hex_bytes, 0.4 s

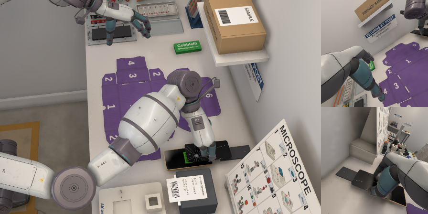R 162 1083 623, 23 97 0, 14 -3 -99, 29, tips 22 23 153, 22 89 154, 9 56 79. L -117 950 1018, 19 98 3, -97 19 -13, 119, tips 21 14 152, 30 -130 154, 6 -130 154. Base. Camera 1132, 0 81 59, 100 0 0

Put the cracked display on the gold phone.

5147DC76C8137FC815E2C800800800800800800800800800800800800800800800000800800800800800800800800800800800800
